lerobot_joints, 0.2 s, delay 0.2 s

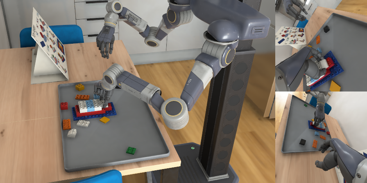R joints 70 49 -51 104 77 -101 -39, 420 -290 141, 0 0 -100, 57 82 0, 36, tips 15 21 124, 23 73 126, 6 72 126, -10 40 66, -21 39 60. L joints 31 61 -81 87 76 -61 -46, 493 5 47, 21 1 -98, 1 100 1, 27, tips 14 -25 124, 24 -67 125, 6 -67 125, -10 -43 56, -22 -42 51. Torso joints 499. Base. Camera 663 1242 907, -21 -81 -54, -97 24 2
{"right_j1.pos": 70.1, "right_j2.pos": 49.4, "right_j3.pos": -51.5, "right_j4.pos": 103.8, "right_j5.pos": 77.1, "right_j6.pos": -101.1, "right_j7.pos": -38.8, "right_grip.pos": 38, "right_thumb_x.pos": 15.2, "right_thumb_y.pos": 21.2, "right_thumb_z.pos": 124.5, "right_index_x.pos": 23.2, "right_index_y.pos": 72.9, "right_index_z.pos": 125.6, "right_middle_x.pos": 6.2, "right_middle_y.pos": 72.4, "right_middle_z.pos": 125.6, "right_ring_x.pos": -9.6, "right_ring_y.pos": 40.1, "right_ring_z.pos": 65.8, "right_little_x.pos": -21.3, "right_little_y.pos": 38.7, "right_little_z.pos": 59.7, "left_j1.pos": 31.2, "left_j2.pos": 60.9, "left_j3.pos": -80.9, "left_j4.pos": 86.8, "left_j5.pos": 76.3, "left_j6.pos": -61.3, "left_j7.pos": -46.3, "left_grip.pos": 28, "left_thumb_x.pos": 14.3, "left_thumb_y.pos": -25.1, "left_thumb_z.pos": 123.6, "left_index_x.pos": 23.7, "left_index_y.pos": -67.0, "left_index_z.pos": 125.2, "left_middle_x.pos": 6.4, "left_middle_y.pos": -66.8, "left_middle_z.pos": 125.5, "left_ring_x.pos": -10.1, "left_ring_y.pos": -43.4, "left_ring_z.pos": 55.6, "left_little_x.pos": -21.9, "left_little_y.pos": -41.7, "left_little_z.pos": 51.1, "t1.pos": 499.0, "forward.pos": 0.0, "left.pos": 0.0, "turn_left.pos": 0.0}

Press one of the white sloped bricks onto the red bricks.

{"right_j1.pos": 70.3, "right_j2.pos": 49.3, "right_j3.pos": -51.4, "right_j4.pos": 104.1, "right_j5.pos": 77.2, "right_j6.pos": -101.2, "right_j7.pos": -38.7, "right_grip.pos": 38, "right_thumb_x.pos": 15.1, "right_thumb_y.pos": 21.4, "right_thumb_z.pos": 124.5, "right_index_x.pos": 23.5, "right_index_y.pos": 73.2, "right_index_z.pos": 125.9, "right_middle_x.pos": 6.1, "right_middle_y.pos": 72.3, "right_middle_z.pos": 125.6, "right_ring_x.pos": -9.6, "right_ring_y.pos": 40.1, "right_ring_z.pos": 65.4, "right_little_x.pos": -21.2, "right_little_y.pos": 38.6, "right_little_z.pos": 59.5, "left_j1.pos": 31.1, "left_j2.pos": 62.0, "left_j3.pos": -79.4, "left_j4.pos": 87.6, "left_j5.pos": 77.5, "left_j6.pos": -63.0, "left_j7.pos": -45.9, "left_grip.pos": 39, "left_thumb_x.pos": 14.2, "left_thumb_y.pos": -19.1, "left_thumb_z.pos": 123.6, "left_index_x.pos": 23.8, "left_index_y.pos": -73.3, "left_index_z.pos": 125.3, "left_middle_x.pos": 6.6, "left_middle_y.pos": -74.8, "left_middle_z.pos": 125.4, "left_ring_x.pos": -10.1, "left_ring_y.pos": -42.4, "left_ring_z.pos": 57.5, "left_little_x.pos": -21.9, "left_little_y.pos": -40.7, "left_little_z.pos": 52.1, "t1.pos": 499.4, "forward.pos": 0.0, "left.pos": 0.0, "turn_left.pos": 0.0}
